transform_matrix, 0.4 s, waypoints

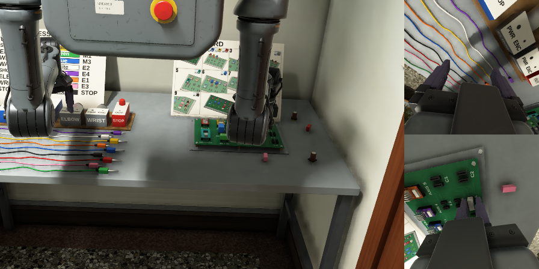R 384 -349 45, 1 1 -100, -100 0 -1, 20. L 380 320 102, 0 0 -100, 64 -77 0, 94. Base. Camera -847 -104 696, 88 -4 -47, -1 -100 5
right matrix: -0.003 -1.000 0.006 0.384 -1.000 0.003 0.005 -0.349 -0.005 -0.006 -1.000 0.045; gripper: 0.020
left matrix: 0.769 0.639 -0.001 0.380 0.639 -0.769 -0.003 0.320 -0.002 0.002 -1.000 0.102; gripper: 0.094
base: 0.000 0.000 0.000

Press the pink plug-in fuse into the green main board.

right matrix: -0.031 -1.000 0.001 0.353 -0.999 0.031 0.007 -0.354 -0.007 -0.001 -1.000 0.080; gripper: 0.041
left matrix: 0.769 0.639 -0.001 0.380 0.639 -0.769 -0.003 0.320 -0.002 0.002 -1.000 0.103
